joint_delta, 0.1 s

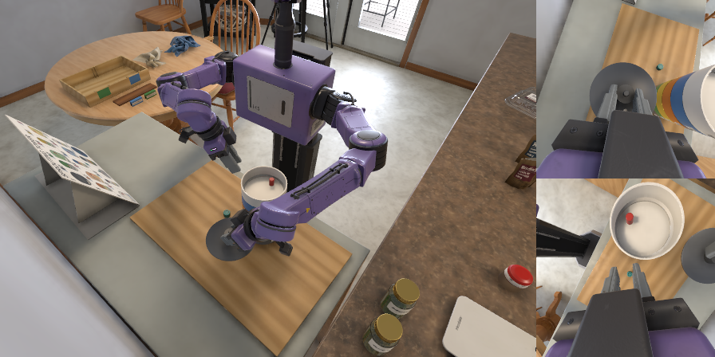R joints 98 2 110 67 -28 -121 -13, 465 111 264, -23 34 -91, 82 58 1, 26. L joints 110 42 71 59 -7 -99 -46, 626 228 211, 0 -62 -79, -100 -1 0, 31. Torso joints 749. Base. Camera 930 534 878, -57 -38 -73, -57 82 2

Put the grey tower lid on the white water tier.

R431581492593422559508500 L563510505519536441571490 B500500500
